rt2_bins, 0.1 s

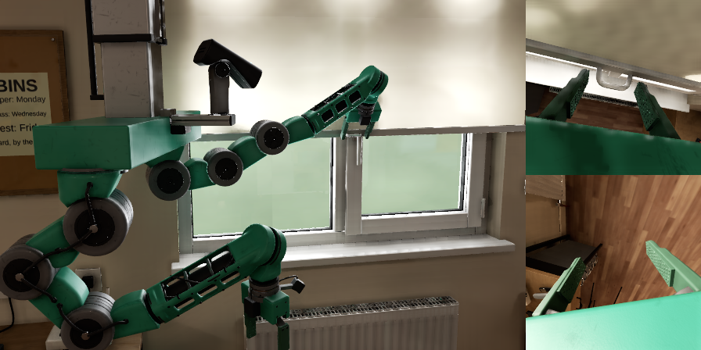R 313 -121 973, 1 16 -99, 69 -72 -11, 104. L 558 635 1363, -16 62 -77, 97 26 0, 76. Base. Camera 415 -1169 1534, -10 98 -17, 100 10 -1

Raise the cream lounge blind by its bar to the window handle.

0 128 128 128 128 128 128 0 130 116 128 128 128 124 0 128 128 128
